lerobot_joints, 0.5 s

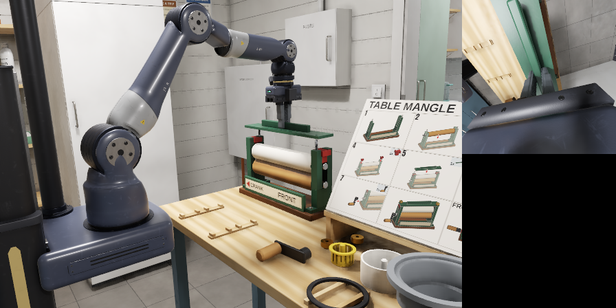R joints -4 44 52 0 83 94, 624 35 259, 0 0 -100, 100 0 0, 14. Torso joints 514. Base. Camera -180 -878 430, 53 82 -21, 83 -55 -5
{"j1.pos": -3.5, "j2.pos": 44.2, "j3.pos": 52.4, "j4.pos": 0.1, "j5.pos": 83.2, "j6.pos": 93.6, "grip.pos": 12, "t1.pos": 514.0, "forward.pos": 0.0, "left.pos": 0.0, "turn_left.pos": 0.0}

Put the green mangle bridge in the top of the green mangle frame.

{"j1.pos": -3.5, "j2.pos": 44.5, "j3.pos": 53.7, "j4.pos": 0.1, "j5.pos": 81.6, "j6.pos": 93.6, "grip.pos": 0, "t1.pos": 514.2, "forward.pos": 0.0, "left.pos": 0.1, "turn_left.pos": 0.0}
